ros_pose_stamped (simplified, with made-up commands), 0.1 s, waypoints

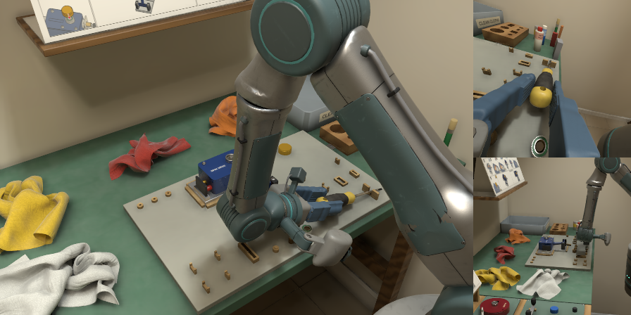R 378 -164 57, -15 -91 -39, -99 16 0, 31. Base. Camera 13 436 695, 59 -53 -60, -66 -75 0
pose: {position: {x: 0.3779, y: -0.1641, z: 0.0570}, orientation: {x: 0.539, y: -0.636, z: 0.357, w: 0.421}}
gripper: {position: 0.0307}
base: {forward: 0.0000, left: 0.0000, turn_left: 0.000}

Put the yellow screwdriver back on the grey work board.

pose: {position: {x: 0.3775, y: -0.1641, z: 0.0535}, orientation: {x: 0.542, y: -0.641, z: 0.350, w: 0.416}}
gripper: {position: 0.0211}
base: {forward: -0.0007, left: 0.0000, turn_left: 0.000}
